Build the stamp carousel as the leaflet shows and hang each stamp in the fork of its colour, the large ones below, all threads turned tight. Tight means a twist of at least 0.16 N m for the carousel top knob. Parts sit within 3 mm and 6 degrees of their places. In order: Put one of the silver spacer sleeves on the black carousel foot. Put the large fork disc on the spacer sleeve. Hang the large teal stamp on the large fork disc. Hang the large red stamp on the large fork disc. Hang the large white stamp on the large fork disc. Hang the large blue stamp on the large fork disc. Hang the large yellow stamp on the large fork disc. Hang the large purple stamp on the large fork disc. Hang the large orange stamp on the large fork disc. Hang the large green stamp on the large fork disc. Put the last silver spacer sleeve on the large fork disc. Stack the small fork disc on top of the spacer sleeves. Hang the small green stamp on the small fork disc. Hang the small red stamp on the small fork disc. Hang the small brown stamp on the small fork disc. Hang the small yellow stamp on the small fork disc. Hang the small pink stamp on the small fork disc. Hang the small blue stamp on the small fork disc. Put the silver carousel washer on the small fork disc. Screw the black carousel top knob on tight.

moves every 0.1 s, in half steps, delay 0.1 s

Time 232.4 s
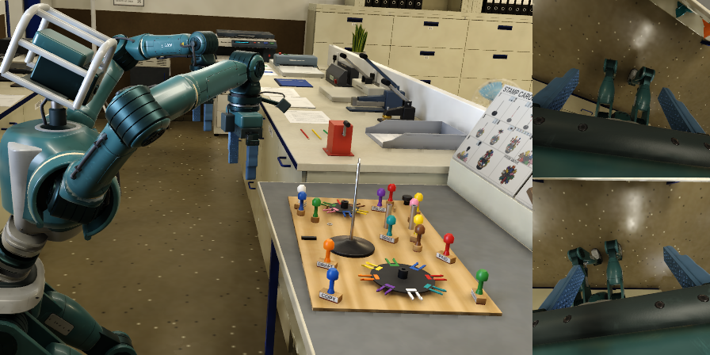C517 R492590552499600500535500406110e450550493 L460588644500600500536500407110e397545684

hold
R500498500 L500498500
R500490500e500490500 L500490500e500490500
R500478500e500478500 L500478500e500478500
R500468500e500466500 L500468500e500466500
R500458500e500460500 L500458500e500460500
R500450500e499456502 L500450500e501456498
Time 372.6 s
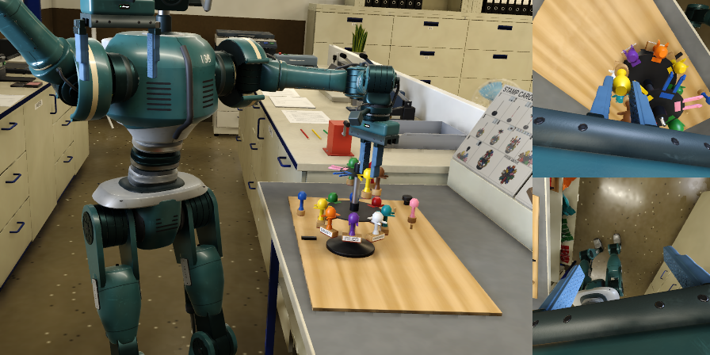C517 R440536500500600501420500440110e371497524 L564595577500600500439500580023e566553650

L498500504
L499504517
L497506530499500497500
L495508538
L496508536
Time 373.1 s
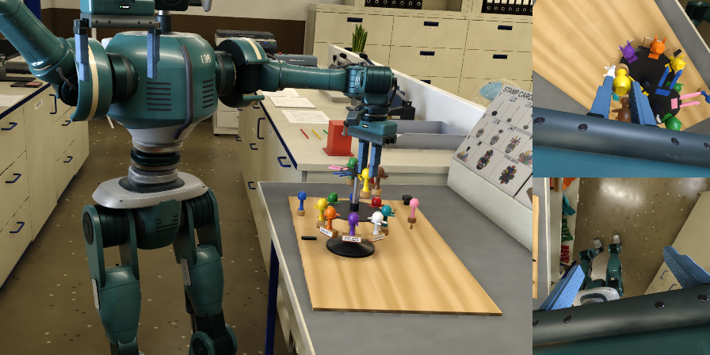C517 R440536500500600501420500440110e371497524 L564596580501600500439501580023e565553654

L496510527
L497510516
L498508508
hold
hold
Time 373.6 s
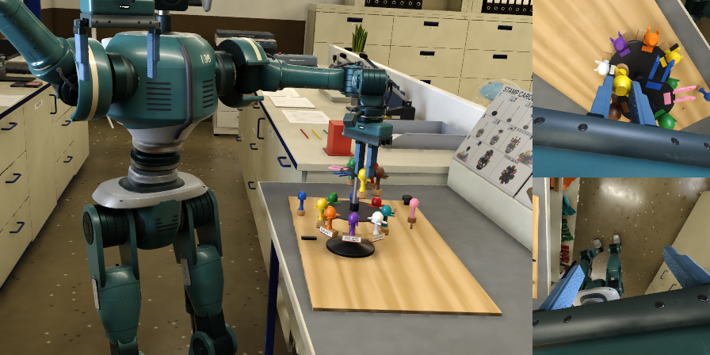C517 R440536500500600501420500440110e371497524 L563598586502600500439501580023e564553660

hold
L501500498500500500517
Le501490498
hold
hold
L499500502
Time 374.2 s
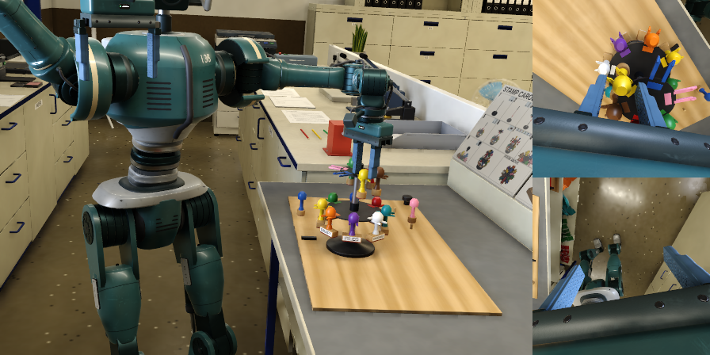C517 R440536500500600501420500440110e371497524 L563598586501600500440501580040e564552660

hold
L500488500
L500470500
L503458504499500502500
L508458511498500504500
L522464528496500505500
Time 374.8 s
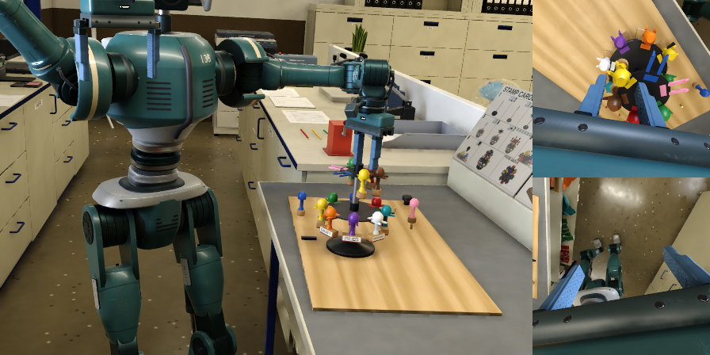C517 R440536500500600501420500440110e371497524 L563592587501600499439501580040e564550660

L538470549495500506500
L554478568495500506500
L562492579494500508500
L562510583494500508500
L560524582494500508500
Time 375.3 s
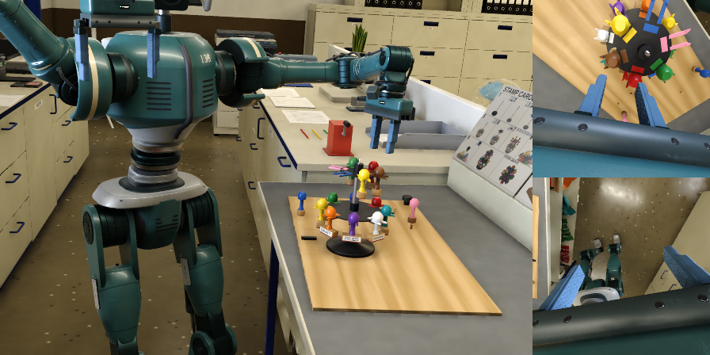C517 R440536500500600501420500440110e371497524 L576587602494600495439501580040e560549673

L558538579496500509500
L555548575496500509500
L551556573495500506500
L550560571495500506500
L550562571495500506500
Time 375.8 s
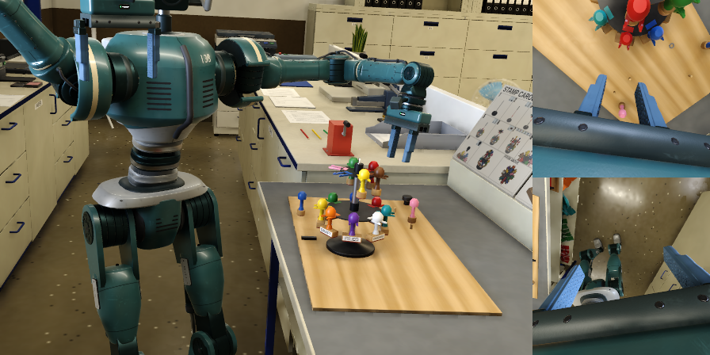C517 R440536500500600501420500440110e371497524 L591598622486599490440500580040e554549686

L549564568496500505500
L549566568496498503500
L549564568498500504500
L551562569498500504500
L552558567498500504500
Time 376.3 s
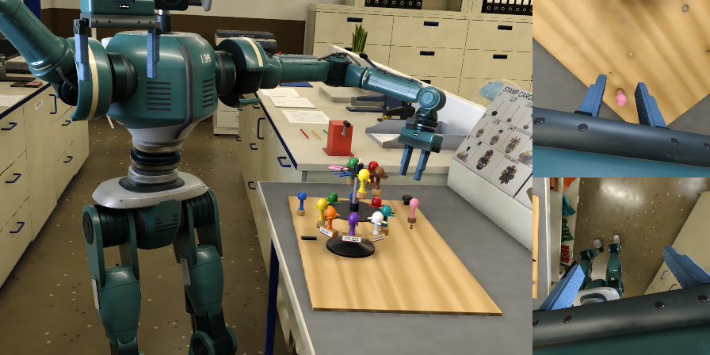C517 R440536500500600501420500440110e371497524 L605615640481597487440499580040e553549687

L546548557
L534534545
L520520527500500500500
L510508511
hold
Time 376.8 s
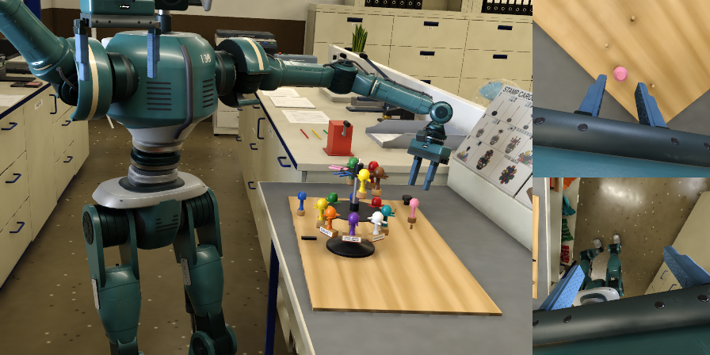C517 R440536500500600501420500440110e371497524 L614625652479597485440499580040e556553681

hold
hold
L495516496
L492534494
L491544491
L490544493
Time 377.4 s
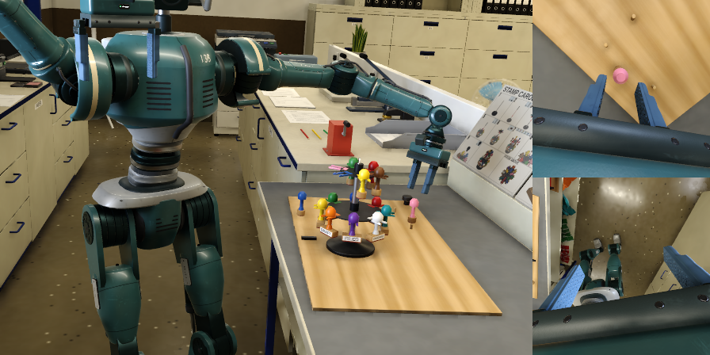C517 R440536500500600501420500440110e371497524 L614627652479597486440499580040e557554681

L492536494
L495526496
hold
L498504499
hold
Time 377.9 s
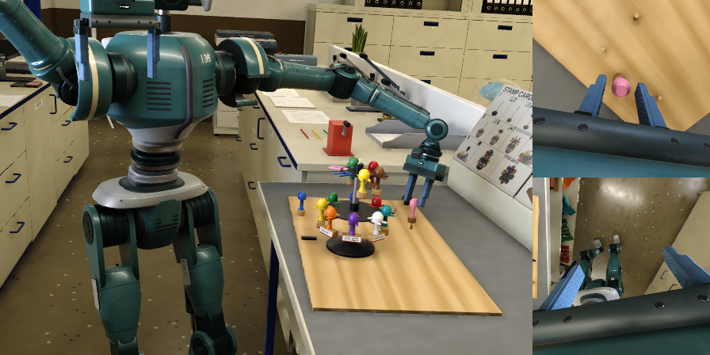C517 R440536500500600501420500440110e371497524 L612637650479597485440499580040e557556679

L500500500500500500460
hold
hold
hold
hold
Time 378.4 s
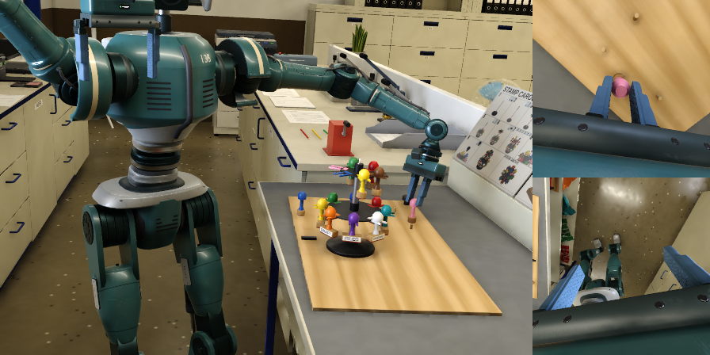C517 R440536500500600501420500440110e371497524 L612637650479597485440499580024e557556679

hold
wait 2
L497478501
L490456497
L470438488
L448432479
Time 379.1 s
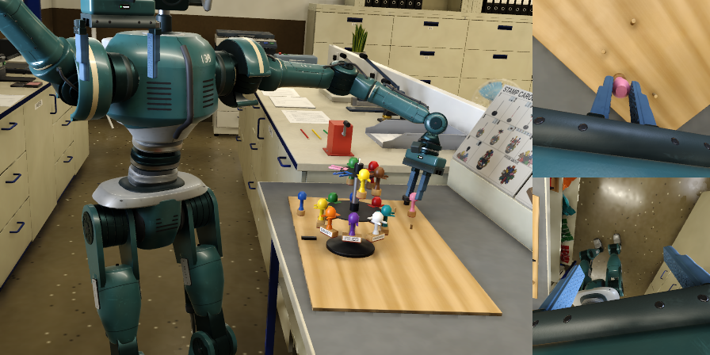C517 R440536500500600501420500440110e371497524 L610631650479597486440499580023e556554682

L431430473
L421434471
L416440467
L413444465
L410448466
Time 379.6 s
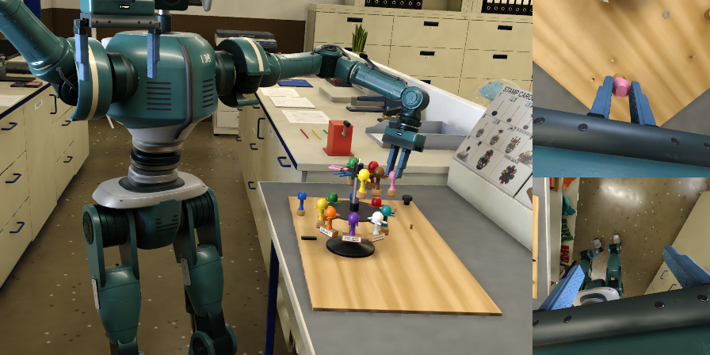C517 R440536500500600501420500440110e371497524 L591613642480597486440499580023e546545695

L408452465
L405456461e471492524
L407460458
L407464453
L409466450
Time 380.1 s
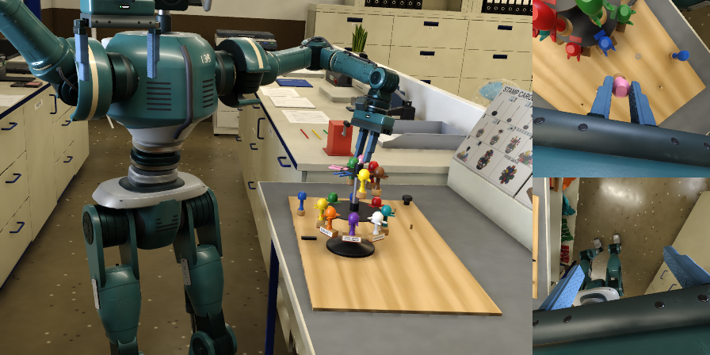C517 R440536500500600501420500440110e371497524 L566601633480597486440499580023e538540703

L412472442
L416478435
L427484425
L442488421
L462494431
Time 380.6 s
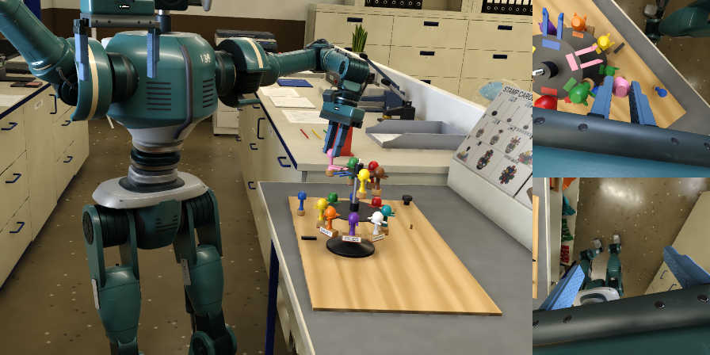C517 R440536500500600501420500440110e371497524 L544595617480597486440499580023e542542700

L479498448
L490500471
hold
hold
hold
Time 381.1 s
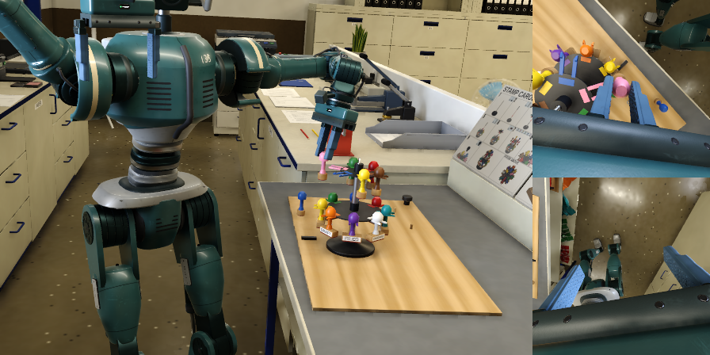C517 R440536500500600501420500440110e371497524 L540595607480597486440499580023e551547690

L516504494
L530508488501500498500
L536510484
L534508485
L525510490
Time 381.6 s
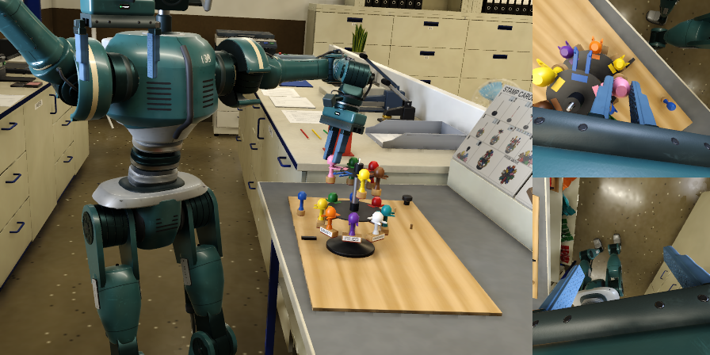C517 R440536500500600501420500440110e371497524 L546596605480597486440499580023e552548688

L516512494
hold
hold
L500500500
hold
L500500500500500500517
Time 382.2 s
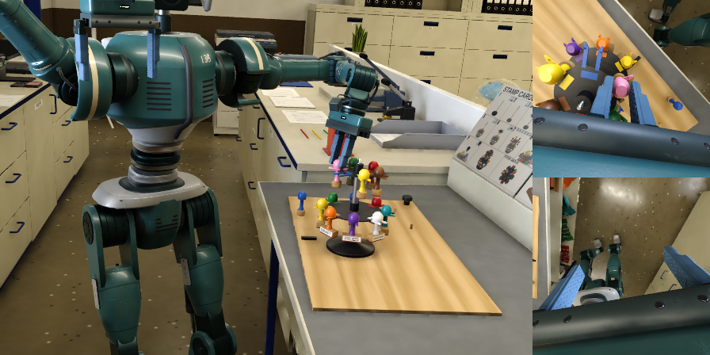C517 R440536500500600501420500440110e371497524 L549598604481597486440500580023e554549686

hold
hold
hold
L500496500
L502480501
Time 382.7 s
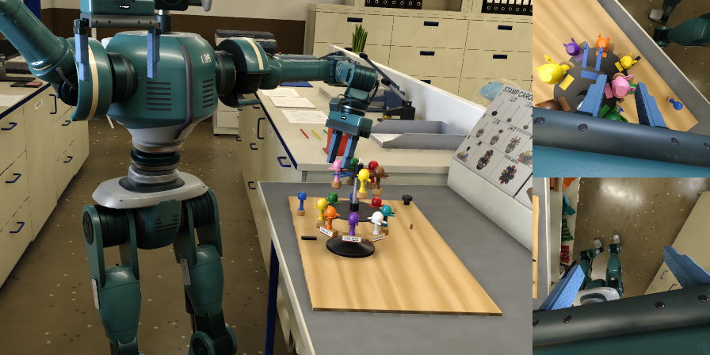C517 R440536500500600501420500440110e371497524 L549598604481597486440500580040e554549686

L503464504
L502464505499502502500
L499472511498508504500
L492480531495516506500
L482488556493522510500
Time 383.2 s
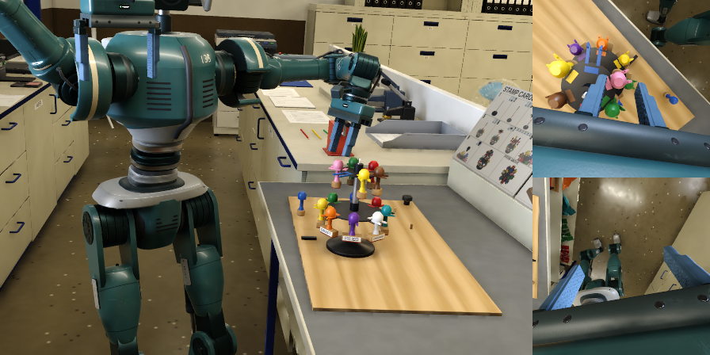C517 R440536500500600501420500440110e371497524 L549591605479597486441500581040e553548686

L474500578492526512500
L470516590493530514500e429468570
L472534591495530515500e431476560
L476552584496528513500e441480545
L480566575497524512500e454480531
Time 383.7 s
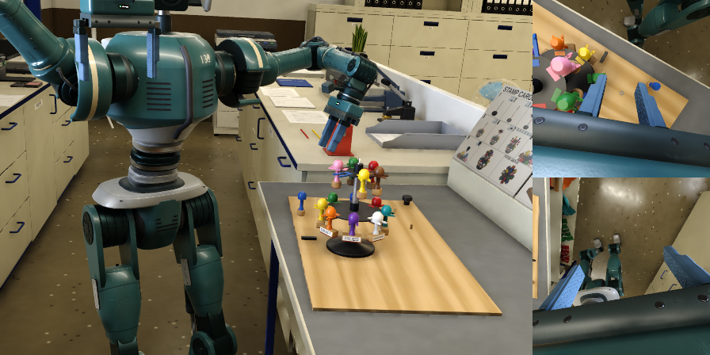C517 R440536500500600501420500440110e371497524 L543594627463592488465499594040e538541703

L482574569497522510500
L485580564498520508500
L488582563498518508500
L489578561499514506500
L488570557500510504500
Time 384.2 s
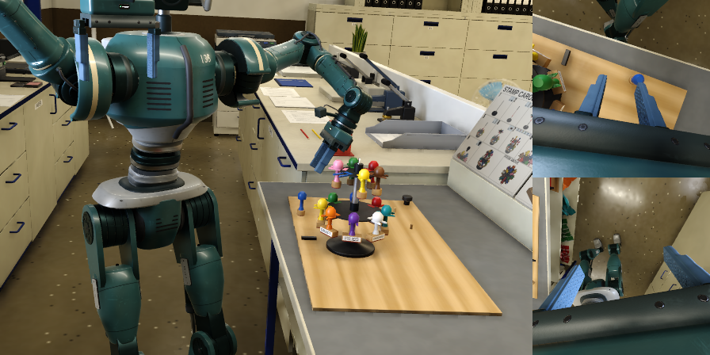C517 R440536500500600501420500440110e371497524 L539615645453588493483499599040e530536708

L491554547499508502500
L493538534
L496520518500502500500
hold
hold
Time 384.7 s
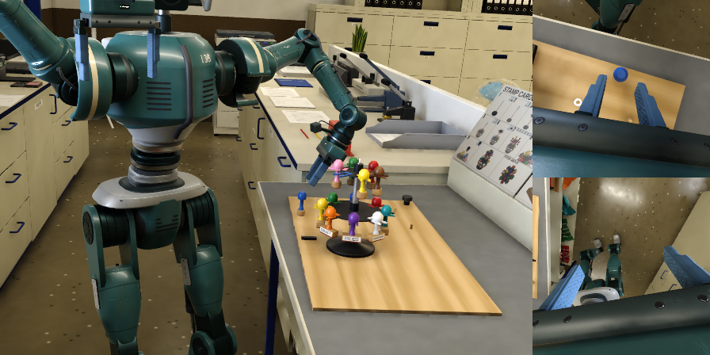C517 R440536500500600501420500440110e371497524 L537625654451587495488499599040e530535708

hold
hold
L492514498
L482530496
L478540496
L478540496e514514493
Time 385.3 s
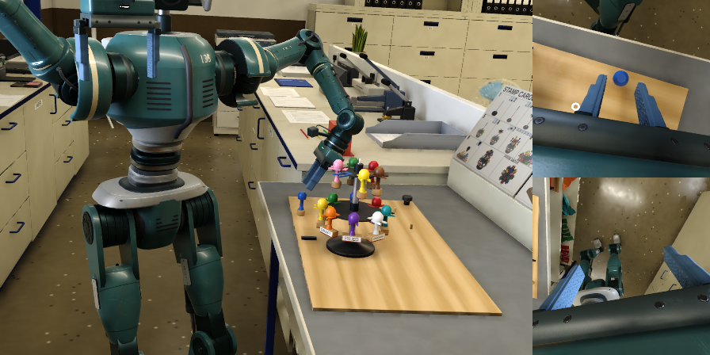C517 R440536500500600501420500440110e371497524 L534629653451587495488499599040e531536707

L481530498
L487522498
L493512501
hold
hold
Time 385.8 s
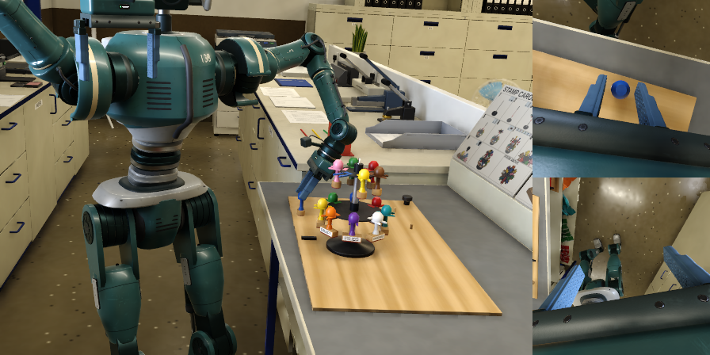C517 R440536500500600501420500440110e371496523 L531636653450587495488499599040e534538706

L500500500500500500460
hold
hold
hold
hold
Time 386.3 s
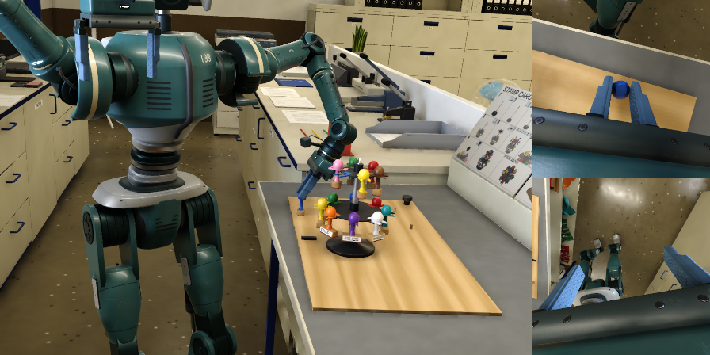C517 R440536500500600501420500440110e371496523 L531636653450587495488499599023e534538706

hold
L502478496500498500500
L504454491500492500500
L509434477500484500500
L512422461500476500500
L514418447500472500500
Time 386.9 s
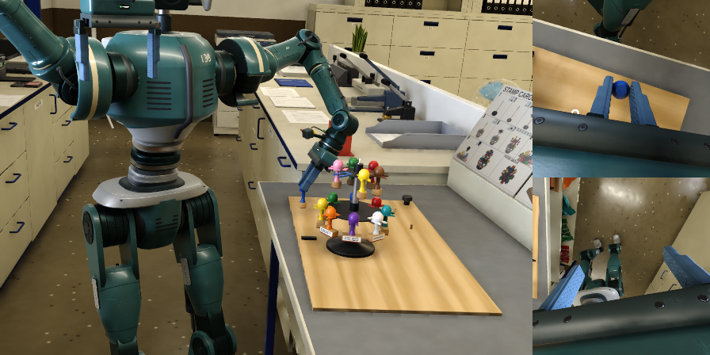C517 R440536500500600501420500440110e371496523 L531629652451587493484499599023e529535708

L514420438499470502500
L510424427499468502500
L509430420499468502500e512514497
L506434414499468502500e525522490
L503440410499468502500
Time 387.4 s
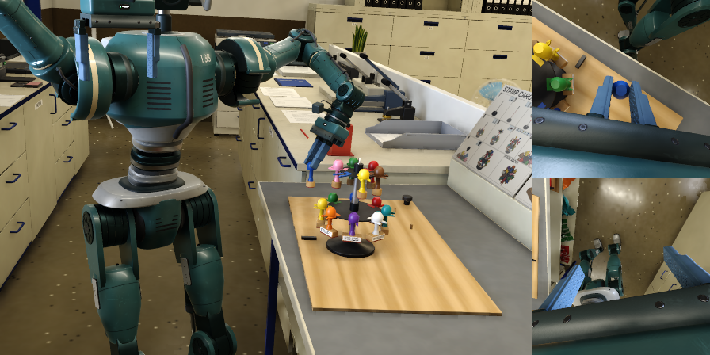C517 R440536500500600501420500440110e371497523 L535607634456587479456499590023e528535709

L500448407499468502500
L501456405500466500500
L503466402500464500500
L503474402497464501500
L509486407497464501500
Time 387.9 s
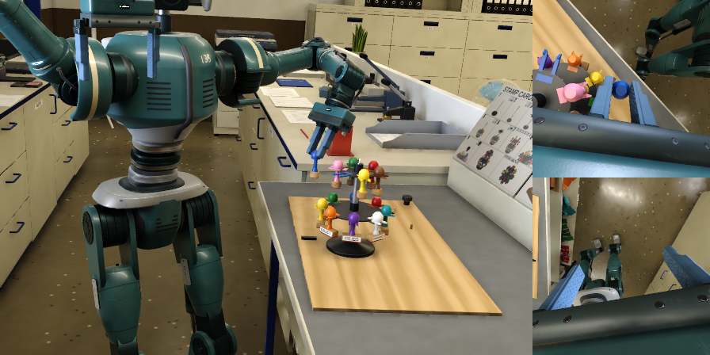C517 R440536500500600501420500440110e371497524 L535594609465588467431499572023e540541701

L516496415498464499500
L526504426500464500500
L531510440500468500500
L531512459500474500500
L525510476500482500500
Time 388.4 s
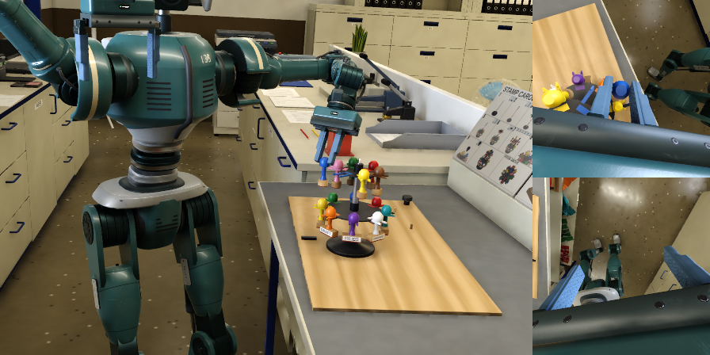C517 R440536500500600501420500440110e371497524 L539593588477587457412500547023e553549686

L514504489498490499500
hold
hold
hold
L513504511502500501500
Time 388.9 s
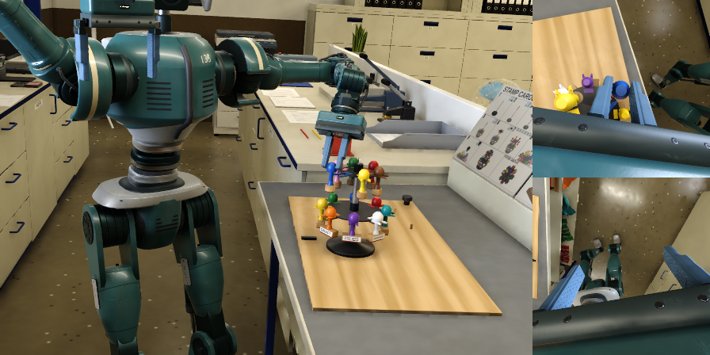C517 R440536500500600501420500440110e371497524 L543595584481587454408500539023e555550684

L526508519
L531510524
L529508523
L521508517
L513510511
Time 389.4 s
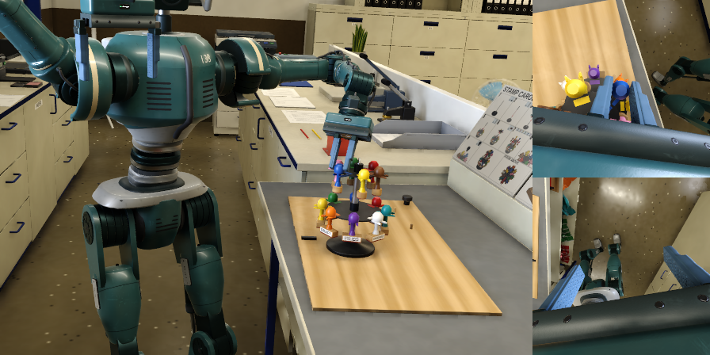C517 R440536500500600501420500440110e371497524 L548596589481587455408500539023e552548688

L506508505
hold
hold
hold
L500500500500500500517
hold
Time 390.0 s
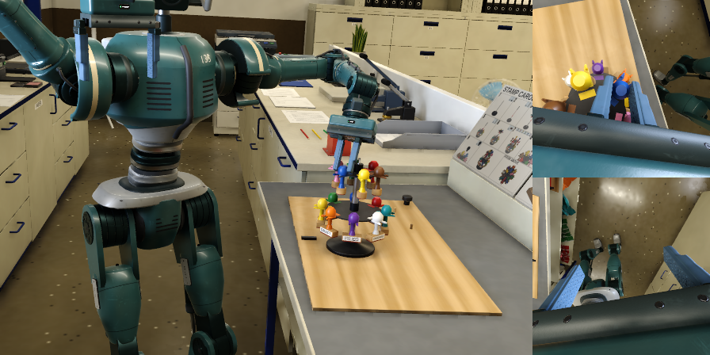C517 R440536500500600501420500440110e371497524 L550598590481587455408500539023e551548689

hold
hold
L501490503
L503470508
L503456512
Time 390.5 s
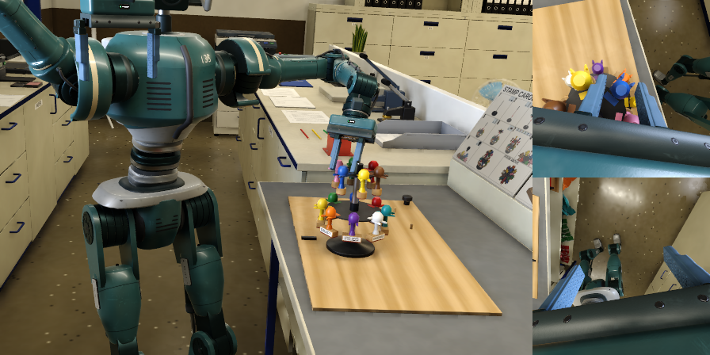C517 R440536500500600501420500440110e371497524 L550597590481587455408500539040e551547689

L503454517503500499500
L502460537508500497488
L501464563514500493500
L501474587519500493500e459484545
L502490603521500492500e445478551
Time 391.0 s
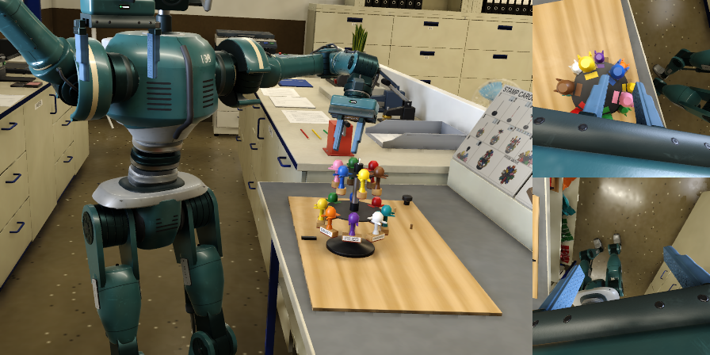C517 R440536500500600501420500440110e371497524 L551587597482589458408500539034e547544694

L504512608522502491500e435474553
L505538605524502492500e435472549
L507560592521500492500e443474535
L506578576519500493500e458478522
L505592560519500493500e480486508
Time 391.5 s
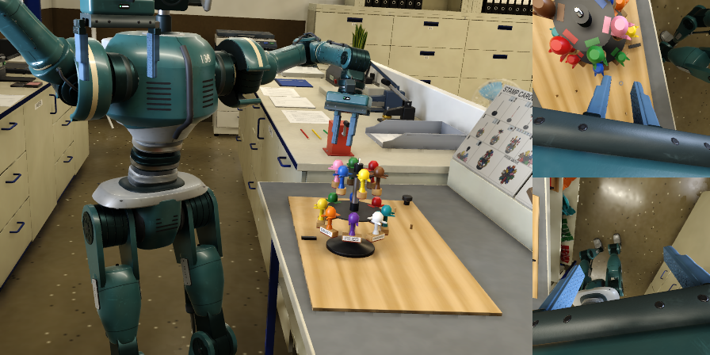C517 R440536500500600501420500440110e371497524 L553592625491597478408500539028e531538707

L503600544519500493500
L501604531517500493500
L498608523514500493500
L496606513512500494500
L493602505512500494500
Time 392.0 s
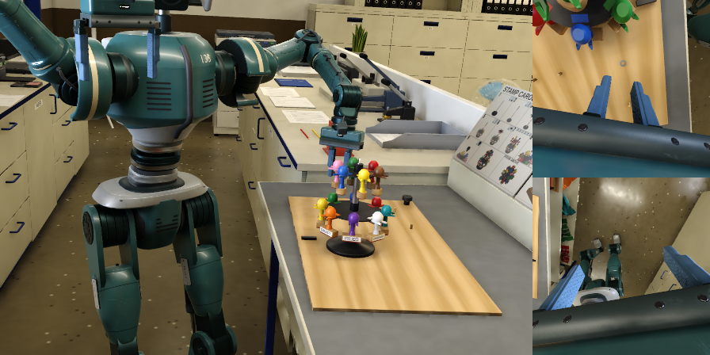C517 R440536500500600501420500440110e371497524 L554618637497600493408500539028e533535706

L493588501512500494500
L492566498508500497500
L494540499504500497500
L497516501
hold
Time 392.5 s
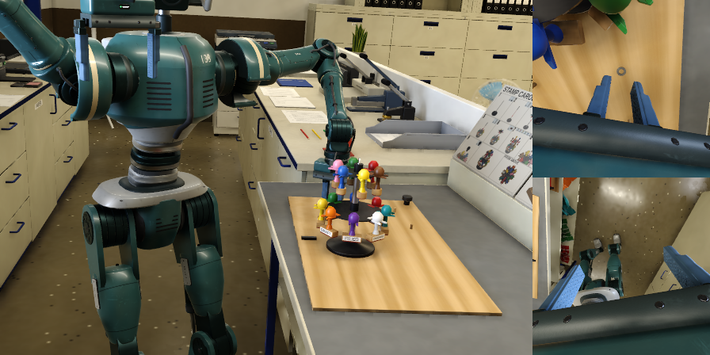C517 R440536500500600501420500440110e371497524 L552639637500600500408500539028e543541698

hold
hold
L501516498
L501534498
L498544499
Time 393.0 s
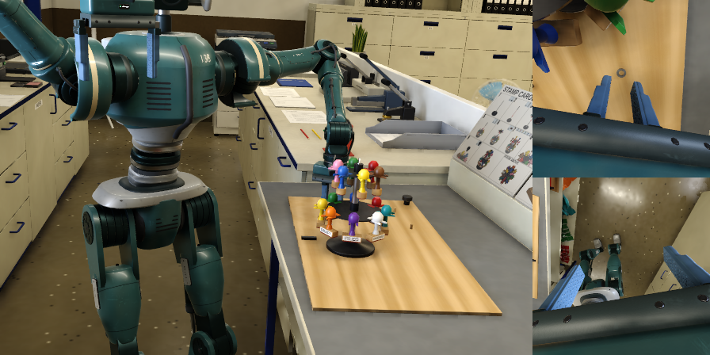C517 R440536500500600501420500440110e371497524 L552641637500600500408500539028e544542698

L499542502
L500534500
L500524500
L500512500
hold
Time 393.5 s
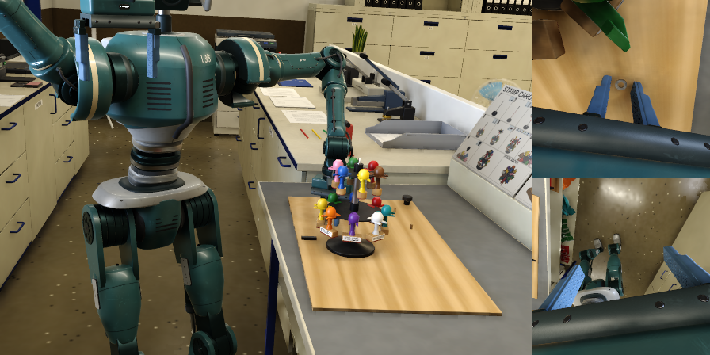C517 R440536500500600501420500440110e371497524 L552650637500600500408500539028e548546694

L500500500500500500472
hold
hold
hold
hold
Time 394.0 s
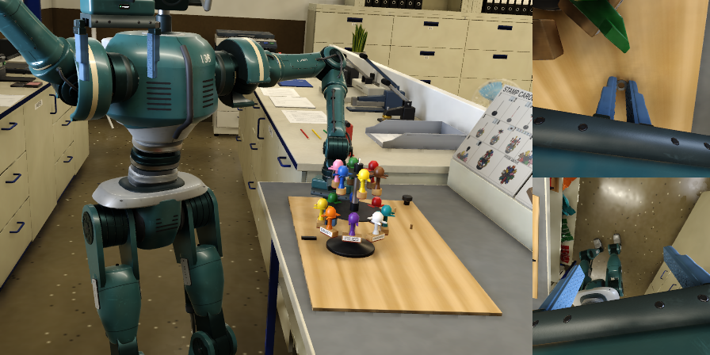C517 R440536500500600501420500440110e371497524 L552650637500600500408500539014e548546693

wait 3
L500478500500496500500
L500454500500492500500
L504428500500484500500e468478529
L507410499500476500500
L510400498500472500500
